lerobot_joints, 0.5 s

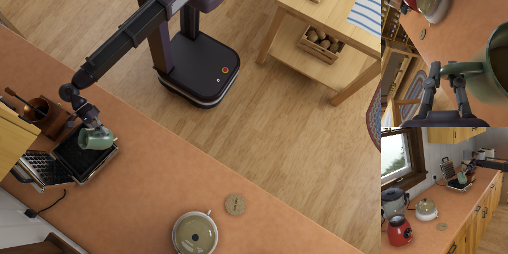R joints 98 163 187 65 -83 143, 104 -870 216, 87 -25 -42, -49 -53 -69, 10. Torso joints 719. Camera 558 -941 1319, -16 24 -96, 84 54 -1
{"j1.pos": 98.0, "j2.pos": 162.6, "j3.pos": 186.8, "j4.pos": 64.9, "j5.pos": -83.0, "j6.pos": 143.2, "grip.pos": 14, "t1.pos": 718.9}

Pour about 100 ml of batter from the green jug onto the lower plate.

{"j1.pos": 99.0, "j2.pos": 173.0, "j3.pos": 197.0, "j4.pos": 69.8, "j5.pos": -87.0, "j6.pos": 150.2, "grip.pos": 0, "t1.pos": 719.0}
